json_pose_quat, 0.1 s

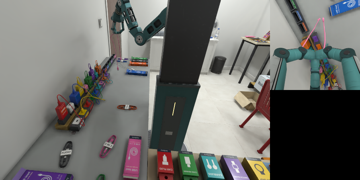R 310 441 368, 7 16 -98, -80 -58 -15, 0, tips 0 -7 138, 7 4 138, -8 5 138. Base. Camera -863 176 580, 85 8 -53, 10 -99 1
{"arm": {"position": [0.310, 0.441, 0.368], "rotation": [0.087, -0.888, 0.451, 0.003], "gripper": 0.000, "thumb": [0.000, -0.007, 0.138], "index": [0.007, 0.004, 0.138], "middle": [-0.008, 0.005, 0.138]}, "base": [0.000, 0.000, 0.000]}

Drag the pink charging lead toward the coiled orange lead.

{"arm": {"position": [0.313, 0.441, 0.368], "rotation": [0.087, -0.888, 0.451, 0.005], "thumb": [0.000, 0.002, 0.131], "index": [-0.006, -0.004, 0.128], "middle": [0.004, -0.003, 0.128]}, "base": [-0.031, 0.000, 0.000]}
